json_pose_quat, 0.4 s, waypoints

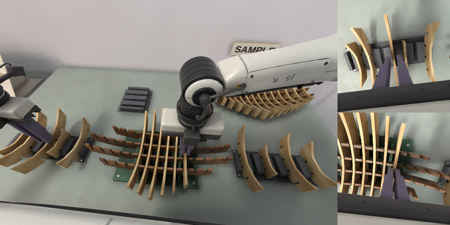R 326 -27 68, 0 0 -100, 0 -100 0, 5. L 325 425 69, 0 0 -100, 0 -100 0, 17. Base. Camera 146 7 469, 62 6 -78, 9 -100 0
{"right": {"position": [0.326, -0.027, 0.068], "rotation": [0.002, 1.000, 0.000, 0.000], "gripper": 0.005}, "left": {"position": [0.325, 0.425, 0.069], "rotation": [0.000, -1.000, 0.000, 0.001], "gripper": 0.017}, "base": [0.000, 0.000, 0.000]}

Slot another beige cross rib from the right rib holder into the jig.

{"right": {"position": [0.325, -0.027, 0.046], "rotation": [0.001, 1.000, 0.000, 0.001], "gripper": 0.000}, "left": {"position": [0.324, 0.425, 0.045], "rotation": [0.000, -1.000, 0.000, 0.000]}}
